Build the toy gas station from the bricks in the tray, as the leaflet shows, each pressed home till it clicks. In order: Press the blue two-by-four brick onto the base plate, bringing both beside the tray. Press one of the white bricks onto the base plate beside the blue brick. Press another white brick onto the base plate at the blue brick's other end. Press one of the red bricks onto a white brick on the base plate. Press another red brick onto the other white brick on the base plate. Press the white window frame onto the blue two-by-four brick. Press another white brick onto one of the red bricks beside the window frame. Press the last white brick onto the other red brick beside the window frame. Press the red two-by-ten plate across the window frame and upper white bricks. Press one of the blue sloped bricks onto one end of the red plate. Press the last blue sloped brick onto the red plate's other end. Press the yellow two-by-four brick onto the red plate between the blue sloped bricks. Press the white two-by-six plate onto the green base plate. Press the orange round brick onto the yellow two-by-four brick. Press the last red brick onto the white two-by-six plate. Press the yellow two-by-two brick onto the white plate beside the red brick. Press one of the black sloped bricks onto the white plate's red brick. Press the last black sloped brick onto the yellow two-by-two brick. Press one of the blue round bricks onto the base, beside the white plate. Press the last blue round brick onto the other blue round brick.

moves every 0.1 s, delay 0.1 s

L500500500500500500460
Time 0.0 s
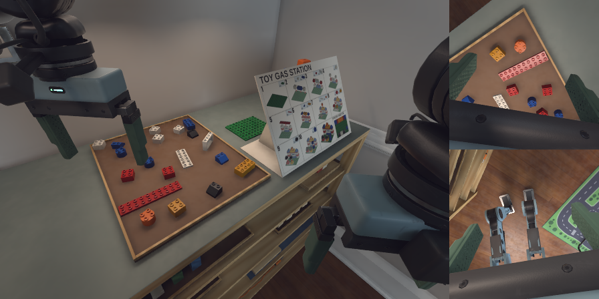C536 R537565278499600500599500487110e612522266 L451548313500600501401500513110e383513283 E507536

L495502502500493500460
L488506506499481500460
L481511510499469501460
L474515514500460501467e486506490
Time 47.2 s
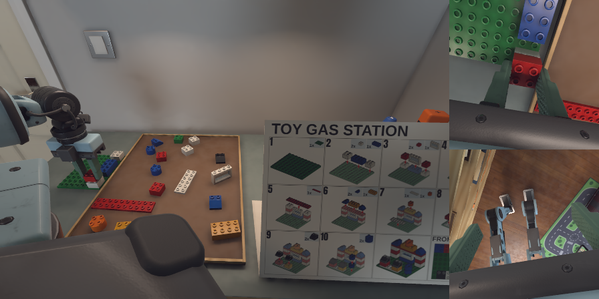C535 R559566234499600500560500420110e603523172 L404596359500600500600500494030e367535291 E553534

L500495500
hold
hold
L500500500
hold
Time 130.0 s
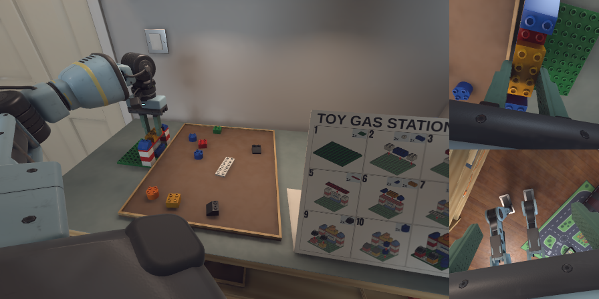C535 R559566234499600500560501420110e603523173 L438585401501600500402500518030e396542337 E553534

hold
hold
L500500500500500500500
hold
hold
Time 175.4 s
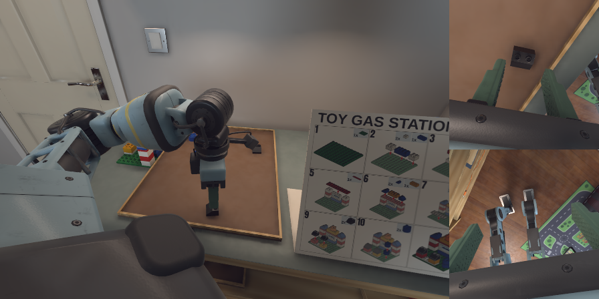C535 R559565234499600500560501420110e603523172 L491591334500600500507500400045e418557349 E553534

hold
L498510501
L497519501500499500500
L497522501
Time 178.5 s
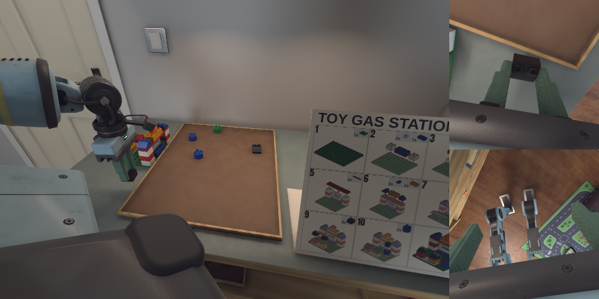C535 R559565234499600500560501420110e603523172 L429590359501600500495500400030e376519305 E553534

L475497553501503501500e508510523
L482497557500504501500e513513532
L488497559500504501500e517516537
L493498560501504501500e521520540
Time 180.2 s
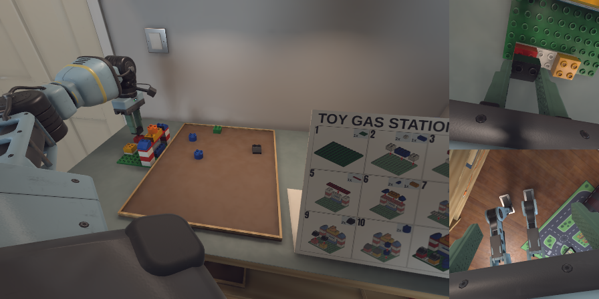C535 R559565234499600500560501420110e603523172 L417591417500600500480500402030e401544341 E553534

L500506500
L500504500
hold
L502501500
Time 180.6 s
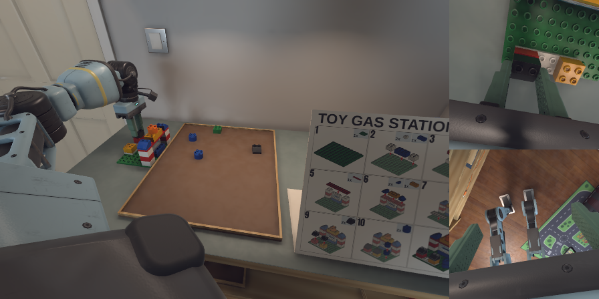C535 R559565234499600500560501420110e603523172 L417593417500600500479500402030e401544341 E553534

L503501500
L500502499
L497503499
L497504501
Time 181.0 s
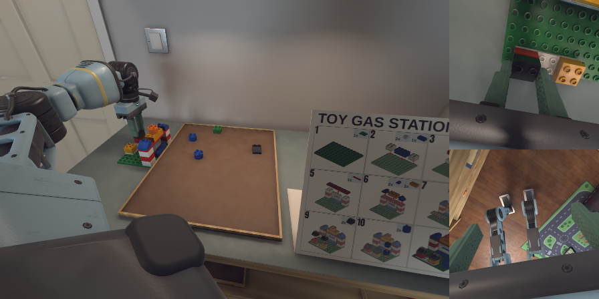C535 R559565234499600500560501420110e603523172 L417593416500600500479500402030e401543341 E553534

L499506503
L500509502
L500512501
L500507500
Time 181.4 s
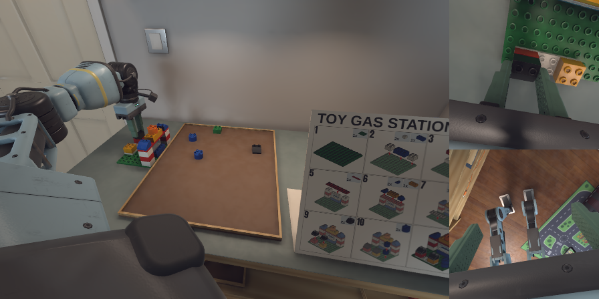C535 R559565234499600500560501420110e603523173 L417594417500600500479500402030e401544342 E553534

L500503501
L500502501
hold
L500502500
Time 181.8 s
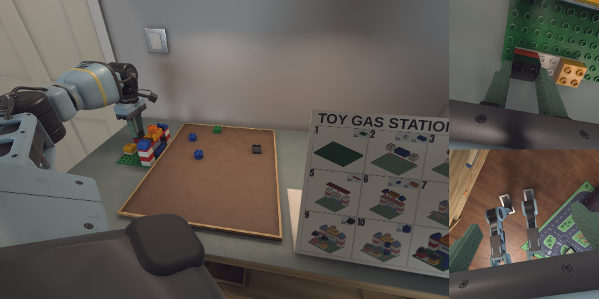C535 R559565234499600500560501420110e603523172 L417594417500600500479500402030e401544341 E553534

hold
L500500500
hold
hold
hold
L500500500500500500510
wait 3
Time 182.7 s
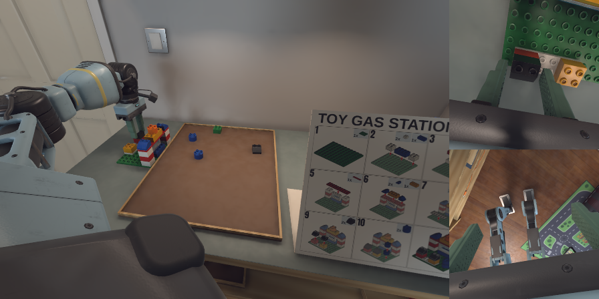C535 R559565234499600500560501420110e603523172 L417594417500600500479500402040e401543341 E553534

hold
L500491500500495500500
L502478501500489500505
L509466501500484500500
L519459501500480500500
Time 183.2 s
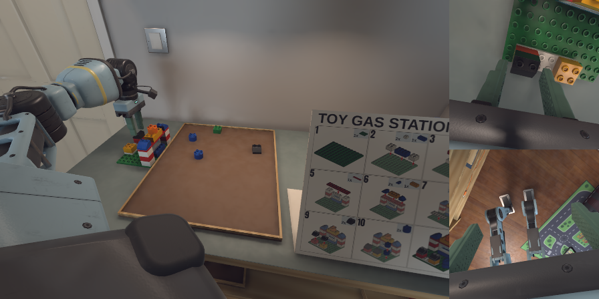C535 R559565234499600500560501420110e603523172 L417588417500600500490500401045e403544342 E553534

L535467501500478501500
L550481501500477501500
L559495502500477501500
L561502502500477500500
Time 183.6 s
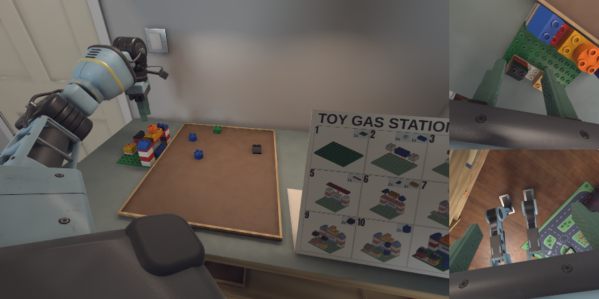C535 R559565234499600500560500420110e603523172 L434576417500600500523500403045e416550349 E553534

L562506501500477500500
L561507501500477500500e537506511
L561507501500477500500e538502509
L560507500501477500500e538499508
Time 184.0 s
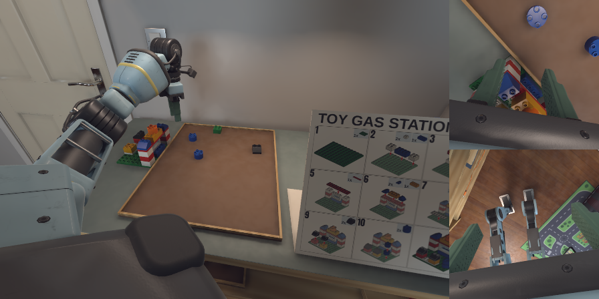C535 R559565234499600500560500420110e603523172 L460578417500600500555500416045e432553354 E553534

L560507499501477500500
L560508497501477500500
L560509494500477500500
L559509491500477500500
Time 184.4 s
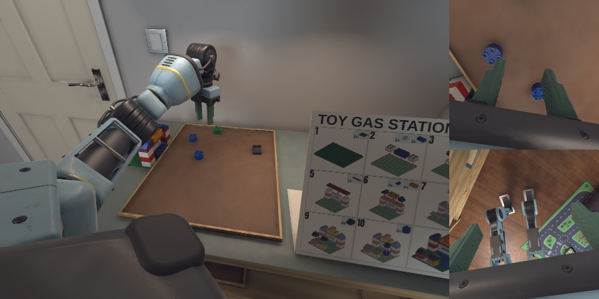C535 R559566234499600500560500420110e603523172 L487582416500600500580500440045e451554355 E553534

L557510487501477500500
L556512483501477500500
L553513479500478500500
L548513476500478500500
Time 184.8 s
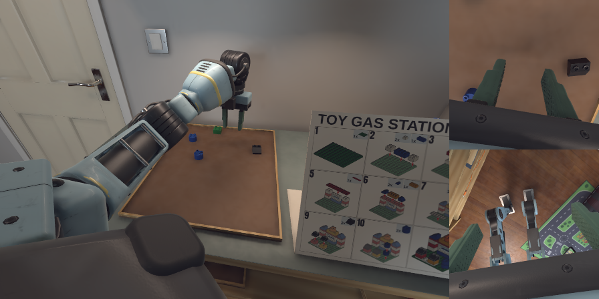C535 R559566234499600500560500420110e603523172 L511587410500600500595500470045e467556353 E553534

L539511479500481500500
L530508484500486500500
L518504490501493500500
L507502496
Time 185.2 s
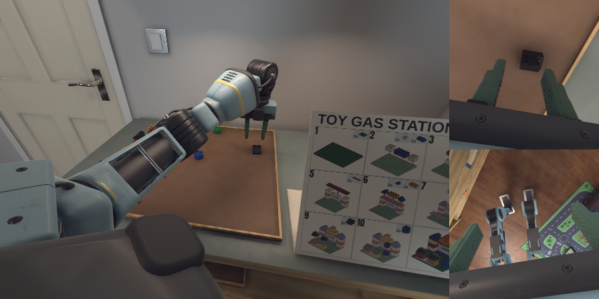C535 R559566234499600500560501420110e603523172 L527591402500600500600500495045e474559350 E553534

L501500500500500499500
hold
L499500500
L499508500
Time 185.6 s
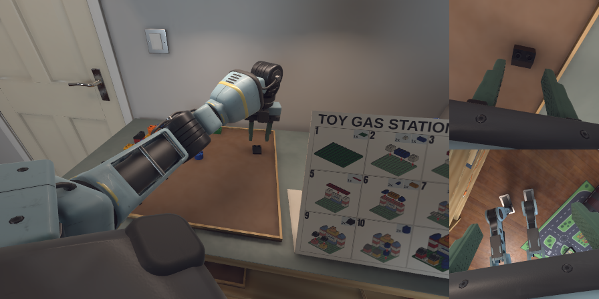C535 R559566234499600500560501420110e603523172 L528591401500600500600500495045e474559350 E553534

L499518500500499500500
L499523500
L499520500
L500514500
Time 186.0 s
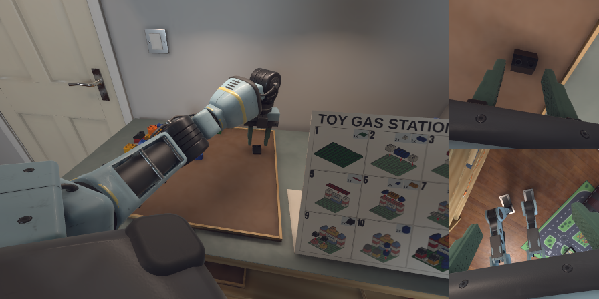C535 R559566234499600500560501420110e603523172 L527598401500600500600500496045e473563350 E553534

L500507500
hold
hold
L500500500500500500460
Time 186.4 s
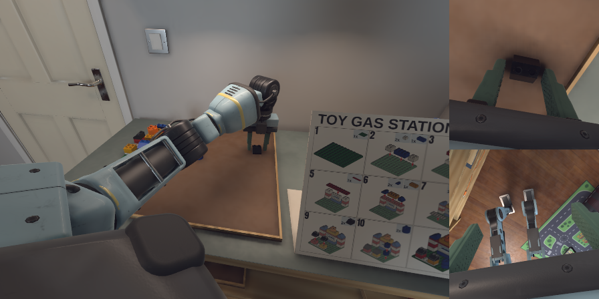C535 R559566234499600500560501420110e603523172 L527601401500600500600500496045e472564350 E553534

L500500500500500500460
L500500500500500500460
hold
hold
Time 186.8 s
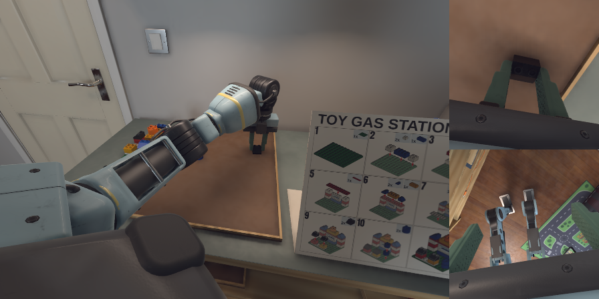C535 R559566234499600500560501420110e603523172 L527601401500600500600500496030e472564350 E553534

hold
L500487500
L497472500500501500500
L484462500500506500500
L469462500500511500500e467481512
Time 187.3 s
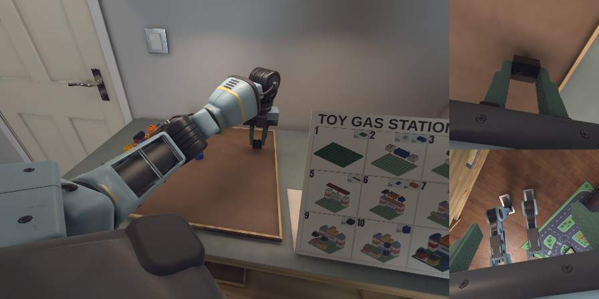C535 R559566234499600500560501420110e603523172 L524591401500600501600500492030e470560351 E553534

L454469500499517500500e449479513
L443479500499521501500e438480509
L438485499499522500500e433479504
L437489499498523500500e438486498
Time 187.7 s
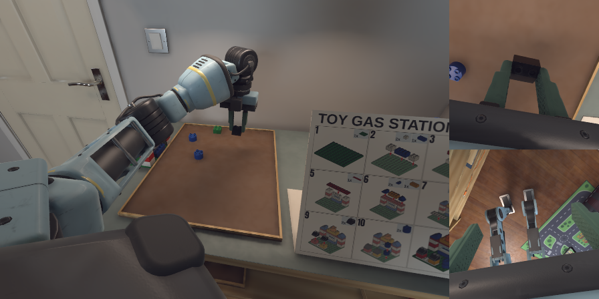C535 R559565234499600500560501420110e603523172 L502580401500600501593501464030e445551355 E553534

L437489499498523500500e444492493
L437489499499523500500e448494490
L438488499499523500500e451492487
L438489500499523500500e456493485
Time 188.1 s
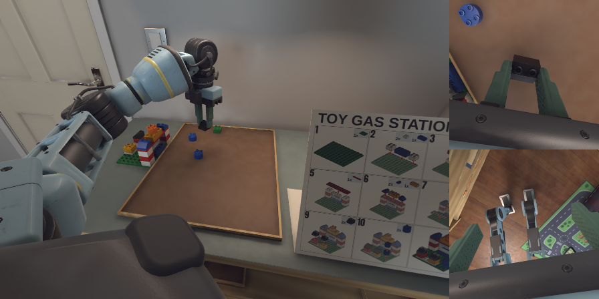C535 R559565234499600500560501420110e603523172 L475575401500600500576500435030e422547351 E553534

L438489500499522500500
L438489499499522500500
L438488499500523500500
L438489499500523500500
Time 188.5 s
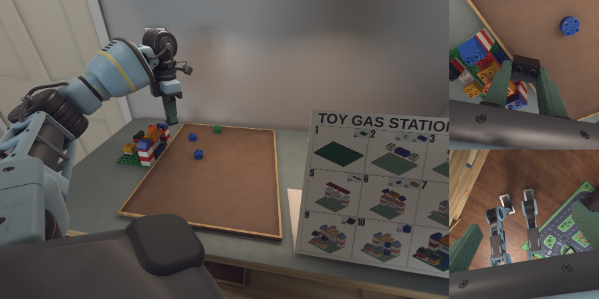C535 R559565234499600500560501420110e603523172 L448570401500600500550500413030e405544344 E553534

L437490500500523500500
L438495500500523500500
L445513500500523500500
L455531499500523500500
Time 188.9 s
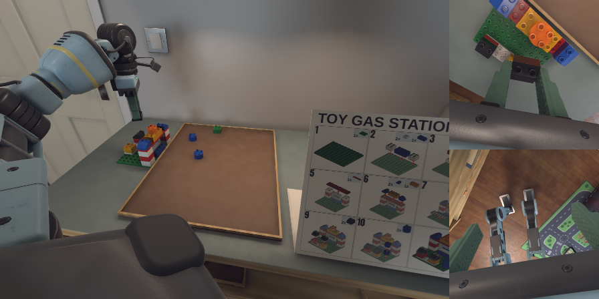C535 R559565234499600500560501420110e603523172 L422570401500600500517500402030e393541334 E553534

L471540499500523500500
L486540500500522500500
L496532500500518500500
L499522500500512500500e498505499
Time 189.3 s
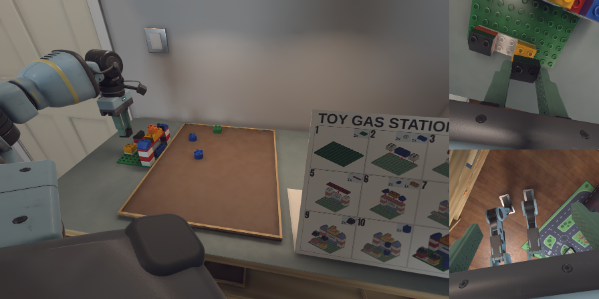C535 R559565234499600500560501420110e603523172 L414586401500600500486500401030e387540329 E553534

L499511500500506500500e499503499
Le500500500
hold
hold
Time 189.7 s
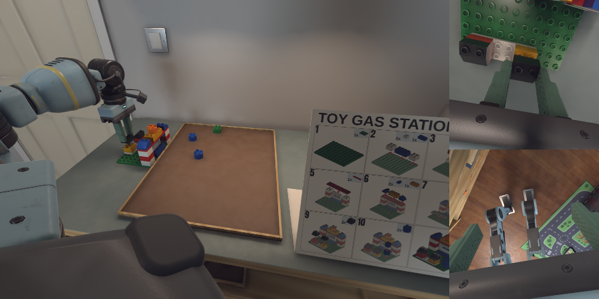C535 R559565234499600500560501420110e603523172 L414589401500600500481500402030e387541329 E553534

L500505500500501500500
L500510500
L500509500
L500506500
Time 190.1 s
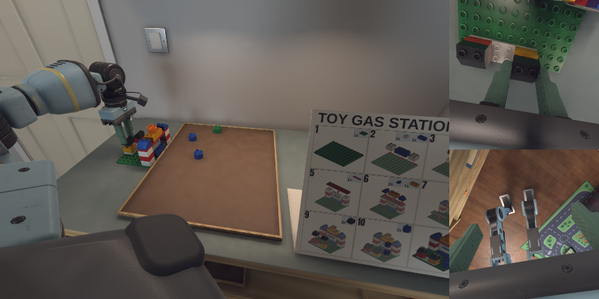C535 R559565234499600500560501420110e603523172 L414592401500600500480500402030e387541329 E553534

L500504499
L501503499
L502501500
L502501500
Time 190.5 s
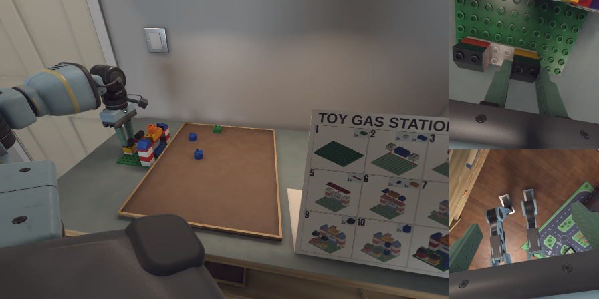C535 R559565234499600500560501420110e603523172 L414593401500600500480500402030e387541329 E553534

L500502499
L497502499
L497503501
L498505503
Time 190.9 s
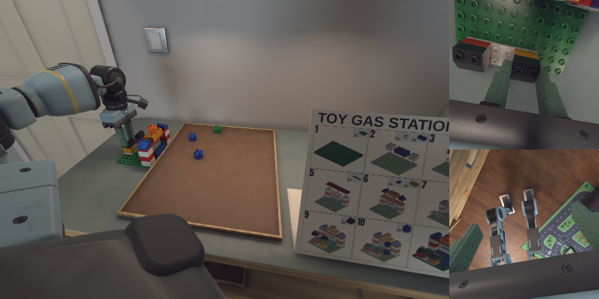C535 R559565234499600500560501420110e603523173 L414593401501600500480500402030e386540329 E553534

L500509502
L500511500
L500506500
L500502500
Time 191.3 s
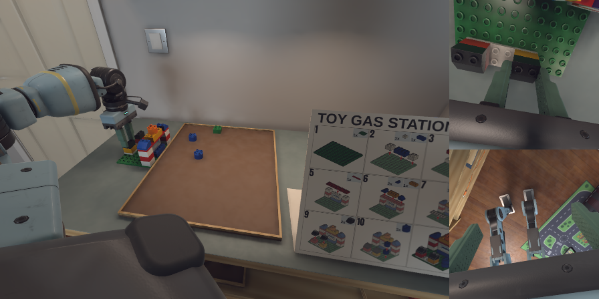C535 R559565234499600500560501420110e603523173 L414594401501600501480501402030e386540329 E553534

hold
L500501500
hold
hold
L500501500499500500510
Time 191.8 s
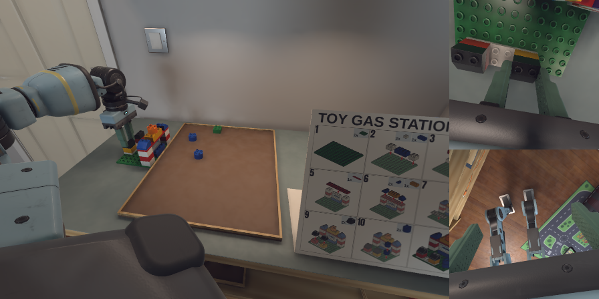C535 R559565234499600500560501420110e603523172 L414594401501600500480501402030e386540328 E553534

hold
L500501500500500501500
hold
L500492501500502500500
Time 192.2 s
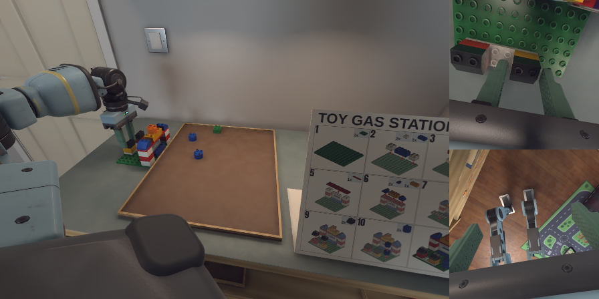C535 R559565234499600500560501420110e603523172 L414594401500600500480500402040e387540329 E553534

L500479501500504500500
L505469509500507500505
L513464521500510500500
L525470532500512500500
